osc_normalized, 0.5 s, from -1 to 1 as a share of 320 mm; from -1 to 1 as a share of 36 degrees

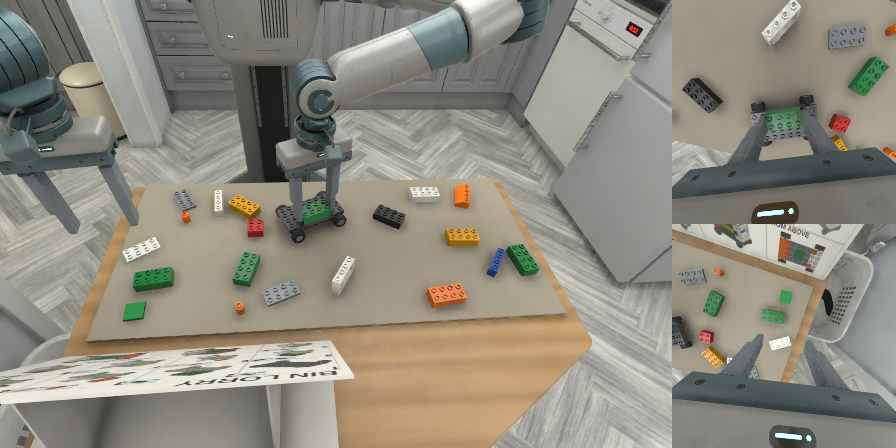R 649 -221 158, 1 0 -100, 15 -99 0, 76. L 540 116 61, 0 0 -100, 42 -91 0, 62. Base. Camera 1064 92 594, -67 9 -74, 8 100 5

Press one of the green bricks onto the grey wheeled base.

[0.001, 0.000, -0.001, 0.000, 0.000, 0.000, -0.19, 0.000, 0.001, 0.016, 0.000, 0.000, 0.000, 0.18, 0.000, 0.000, 0.000]
